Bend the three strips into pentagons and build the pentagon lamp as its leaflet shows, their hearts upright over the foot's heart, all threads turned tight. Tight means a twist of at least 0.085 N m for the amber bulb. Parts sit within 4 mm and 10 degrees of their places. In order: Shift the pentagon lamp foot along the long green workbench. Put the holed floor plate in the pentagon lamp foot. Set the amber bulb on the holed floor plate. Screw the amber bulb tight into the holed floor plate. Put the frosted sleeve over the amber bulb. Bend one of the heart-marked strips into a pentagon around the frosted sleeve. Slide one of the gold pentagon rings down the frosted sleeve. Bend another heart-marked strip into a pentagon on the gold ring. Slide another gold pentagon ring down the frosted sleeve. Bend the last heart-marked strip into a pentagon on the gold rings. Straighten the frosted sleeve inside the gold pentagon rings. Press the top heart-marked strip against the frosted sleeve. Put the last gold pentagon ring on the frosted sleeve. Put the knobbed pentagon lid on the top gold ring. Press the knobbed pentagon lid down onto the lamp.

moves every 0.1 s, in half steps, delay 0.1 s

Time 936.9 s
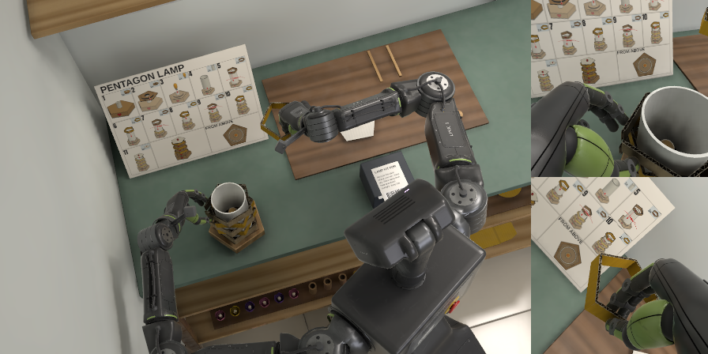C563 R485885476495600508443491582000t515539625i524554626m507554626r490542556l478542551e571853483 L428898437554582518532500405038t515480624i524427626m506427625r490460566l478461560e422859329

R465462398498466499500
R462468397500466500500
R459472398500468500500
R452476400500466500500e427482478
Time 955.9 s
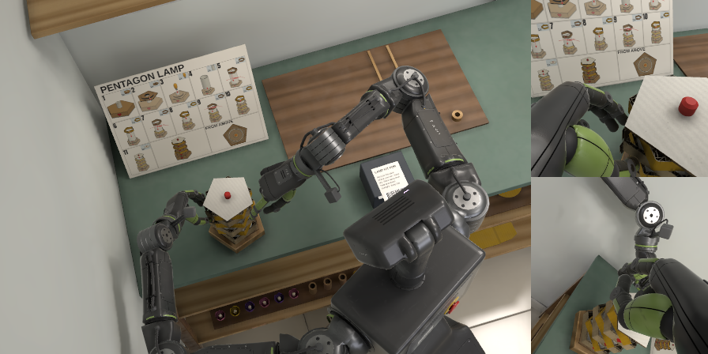C563 R482862420486599500406486469000t533579594i529610621m505540564r490538559l478538555e561843481 L428898437554582518532500405038t515480624i524427626m506427625r490460566l478461560e422858329

R560514557494490505500
R530550569494490507500
R499574566496490507500
R482586559496492505500
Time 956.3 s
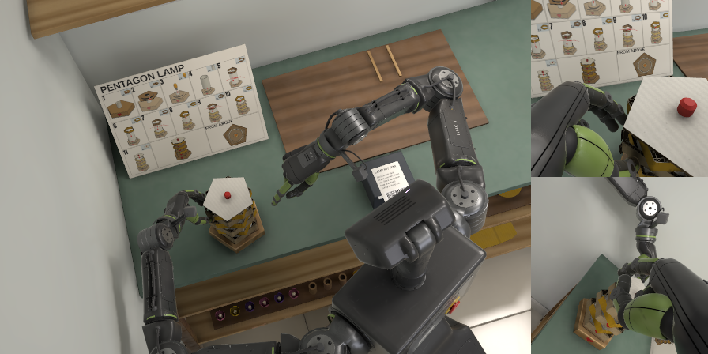C563 R489871433481598495409480463000t533579594i529610621m505540564r490538559l478538555e580854483 L429898437554582518532500405038t515480624i524427626m506427625r490460566l478461560e422858329

R474590553496492505500
R471592548496490507500
R472586544496492507500
R477574535498494506500
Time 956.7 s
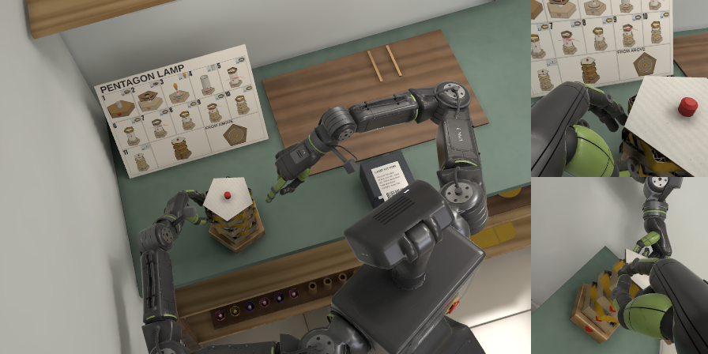C563 R482893445477597489413474458000t533579594i529610621m505540564r490538559l478538555e585866481 L428898437554582518532500405038t515480624i524427626m506427625r490460566l478461560e422858329

R479560527498494506500
R481554523498494506500e496524493
R484546518499496504500
R493526510499498502500
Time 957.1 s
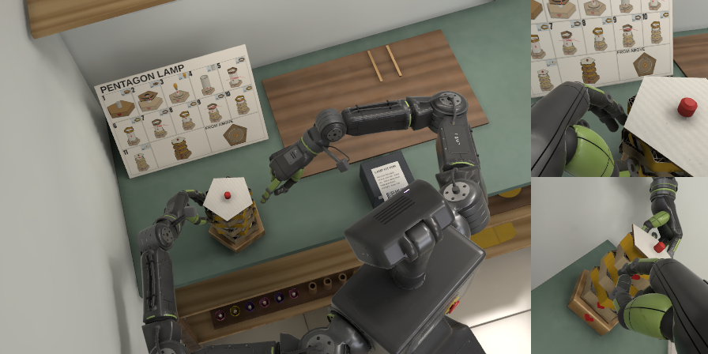C563 R478903450474596487416471455000t533579594i529610621m505540564r490538559l478538555e584872479 L428898437554582518532500405038t515480624i524427626m506427625r490460566l478461560e422857329

hold
hold
hold
R501498498
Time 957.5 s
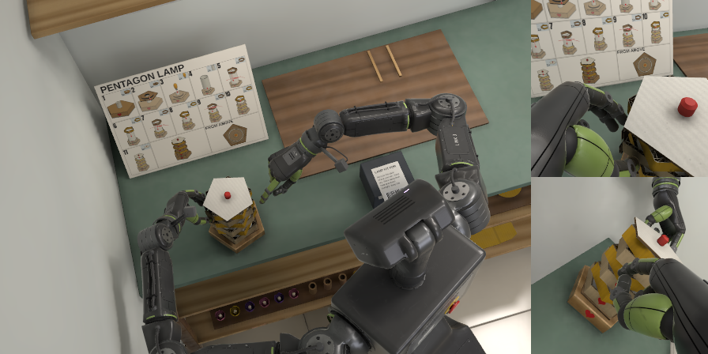C563 R478904450474596487416471455000t533579594i529610621m505540564r490538559l478538555e584872479 L428898437554582518532500405038t515480624i524427626m506427625r490460566l478461560e422857329

hold
R497498510496500505500
R492498527493500510500
R485502535492500512500
R480506534492500512500
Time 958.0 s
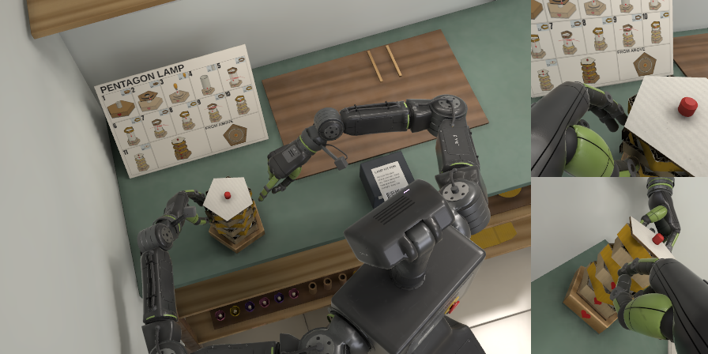C563 R475904455468593483418464456000t533579594i529610621m505540564r490538559l478538555e584875478 L428898437554582518532500405038t515480624i524427626m506427625r490460566l478461560e422857329

R477506522495500509500
R479502506 Lt500498500i500502500m500501500
R484498497 L503498497500496500500t500495500m500502500r500500499
R491496495 L504498495500490500500t500491499i500505499m500504499r500500498l501500498
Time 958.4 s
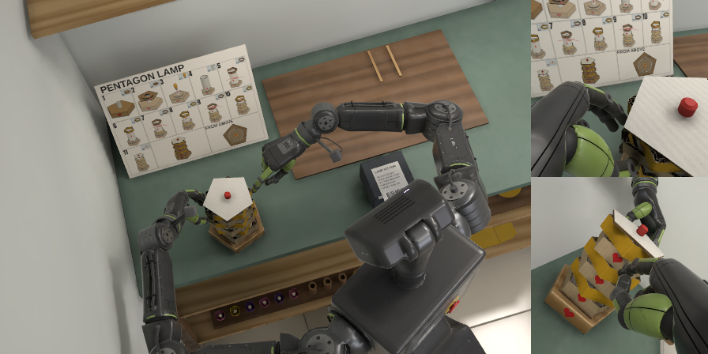C563 R471905458465591480419460457000t533579594i529610621m505540564r490538559l478538555e580877477 L428898437554582518532500405036t515479624i524428626m506427625r490460566l478461560e422857329

R495498496 L504496495500488500500t500498500i500502500m500501500r501500500l501500500
R497498497 L504496495500486500500t500494498i500505499m500504499r500500499l500500499
L504498495500484500500t500499500i500503500m500504500r500500501l500500501
L504498495500484500500i500503500
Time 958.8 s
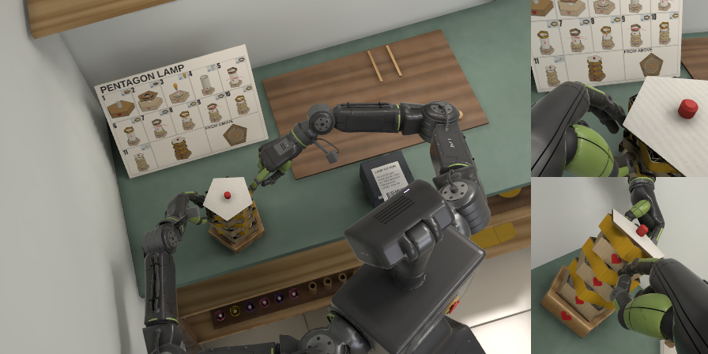C563 R469905457465591481419460457000t533579594i529610621m505540564r490538559l478538555e579877477 L429898436552582523541500409026t515472623i524432625m506431625r490460565l479461559e422856326

L506498495500488500500t500499500i499500500m500500501
Lt501493498i499504499m500502499r500499498l500500498
Lt500499500i500501500m500501500r500499500l501500500
Lt500496500i500503500m500503499r500500499l500500499
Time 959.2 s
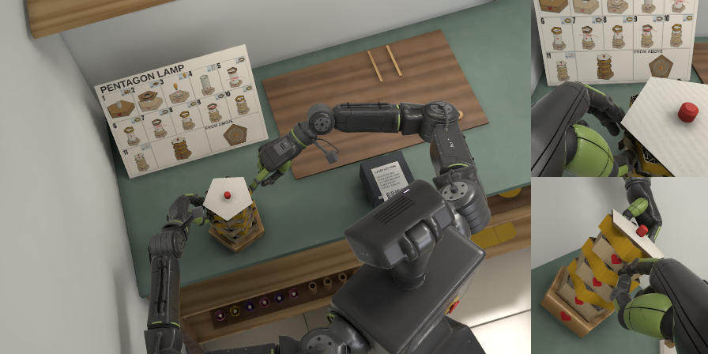C563 R469905457465591481419460457000t533579594i529610621m505540564r490538559l478538555e579877477 L429898436550582527548500412019t516469623i523435625m506434625r490460565l478461558e422855324

R504498499 L498498499t500499500i501500500m500501500
R510498501 L493498496t500502500i500498500m500498500l500500501
R520498504 L485498494t500508501i500494501m500495501r500500501
R528498504 L476498491i500494501m500495501
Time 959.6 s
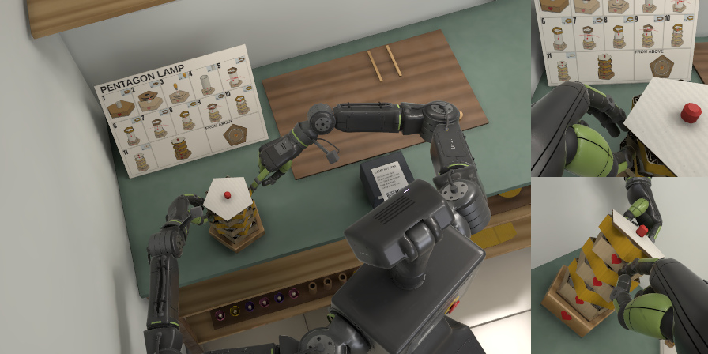C563 R471905458464592481419460457000t533579594i529610621m505540564r490538559l478538555e581877477 L427898435550582527548500412022t516470623i523434625m506433625r490460565l479461559e422855324

R525498501 L479498492t499506501
R513498500
hold
hold
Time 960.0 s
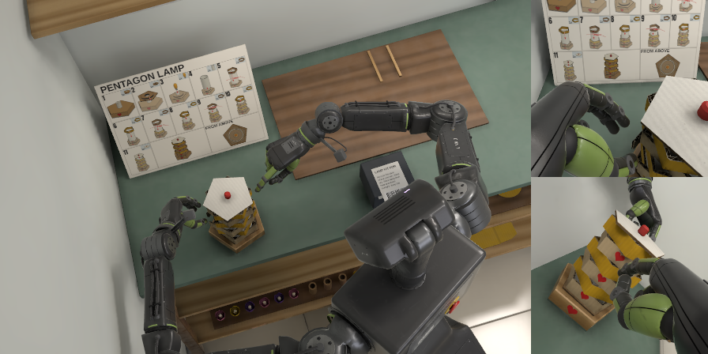C563 R474905458464591481419460457000t533579594i529610621m505540564r490538559l478538555e584877477 L424898434551582527548500412031t515476624i524430626m506430625r490460566l479461560e422856324

hold
hold
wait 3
R518504482509512498500 L498502499500506500500t500507500i500494500m500493500
R535508465517524499500 L496508501500512500500t500510500i500491500m500490500
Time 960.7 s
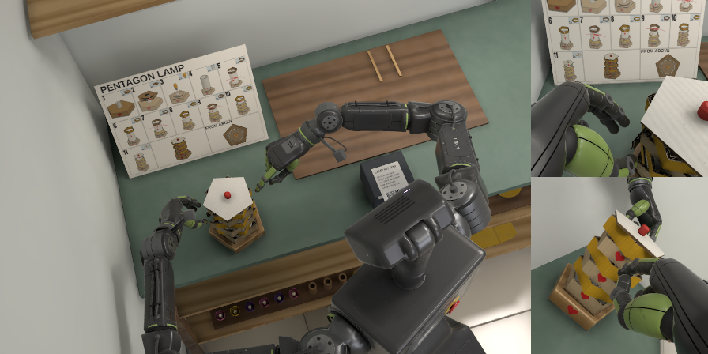C563 R475906457465592484418461459000t533579594i529610621m505540564r490538559l478538555e586876477 L424898435551582526546500411034t515477624i524429626m506429625r490460566l479461560e422856324

R539506453521526498500 L498510501502514501500
R531506445520526497500 L498510501502514501500m500496500
R516508438518526497500e492520493 L498514501500512500500
R507508435518528495500 L498518501500508500500
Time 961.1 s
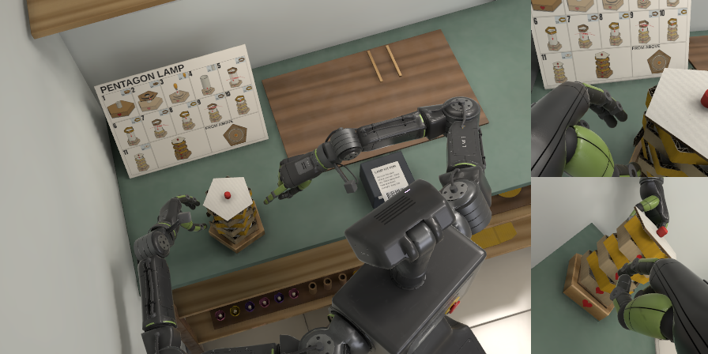C563 R482908446466594505410469470000t533579594i529610621m505540564r490538559l478538555e591876477 L423901435553582521537500407050t515486624i524421626m506420625r490460566l479461560e422859327

R496506434521528494500 L502524501500506500500
R488506434519530493500 L502526501
R483506437519530493500 L504528499e501506504
R479506437519528493500 L506526500
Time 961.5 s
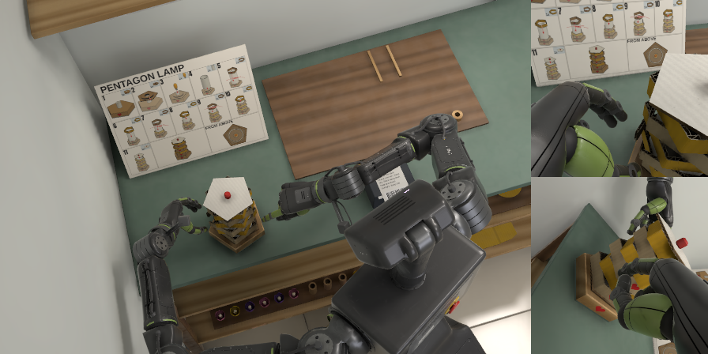C563 R480910433474593525404476487000t533579594i529610621m505540564r490538559l478538555e574889471 L423907435554582520534500406050t515486624i524421626m506420625r490460566l479461560e423862329

R473508442517528491500 L508518500
R466508446516528488500 L512514501
R462506458516528488500
R462502466516528488500
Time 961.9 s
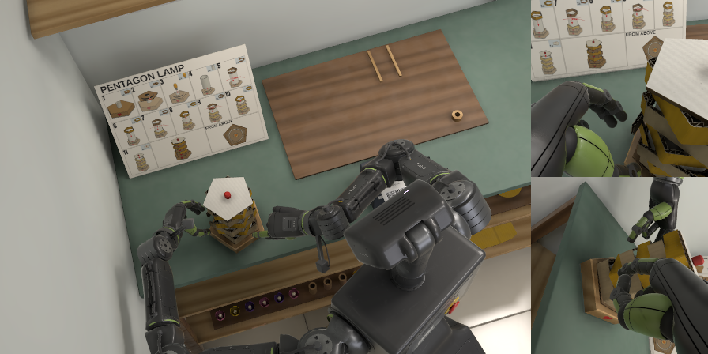C563 R472912421490590541401485508000t533579594i529610621m505540564r490538559l478538555e549896459 L425911435554582520534500406050t515486624i524421626m506420625r490460566l479461560e423863329

R463500477516528488500 L504498501
R465498483514526489500
R480498490508516494500
hold
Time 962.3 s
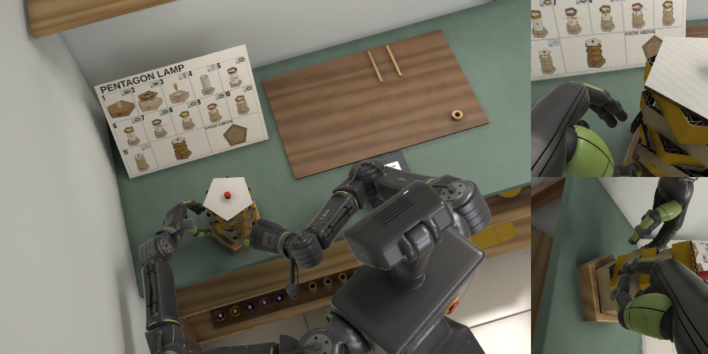C563 R466912418502587549403490522000t533579594i529610621m505540564r490538559l478538555e534895448 L425911435554582520534500406050t515486624i524421626m506420625r490460566l479461560e423863329

hold
R504498501500500500500
hold
hold
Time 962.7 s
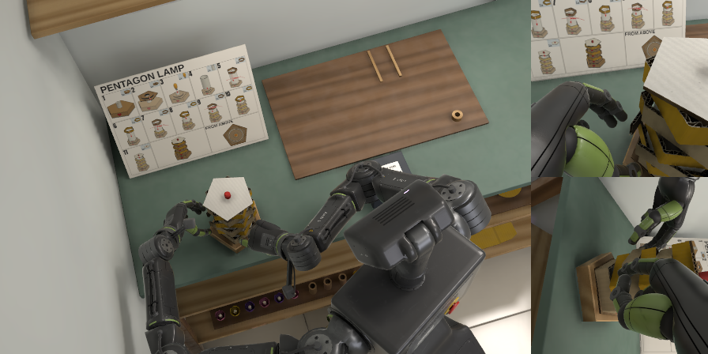C563 R467912419503587549403491522000t533579594i529610621m505540564r490538559l478538555e533895448 L425911436554582520534500406050t515486624i524421626m506420625r490460566l479461560e423863329

L502498501
hold
hold
hold
R495496509 L508496500500498500500
